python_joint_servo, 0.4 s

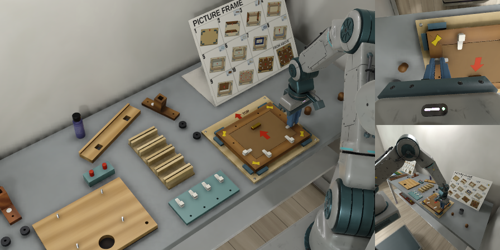R joints 44 48 15 103 -22 32 -17, 488 -280 47, 0 0 -100, -2 100 0, 11. Torso joints 515. Base. Camera -223 643 1224, 55 -40 -73, -58 -81 0
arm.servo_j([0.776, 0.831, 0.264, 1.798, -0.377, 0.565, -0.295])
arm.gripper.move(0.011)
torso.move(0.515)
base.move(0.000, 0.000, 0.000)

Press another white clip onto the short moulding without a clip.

arm.servo_j([0.769, 0.833, 0.258, 1.798, -0.382, 0.562, -0.289])
arm.gripper.move(0.026)
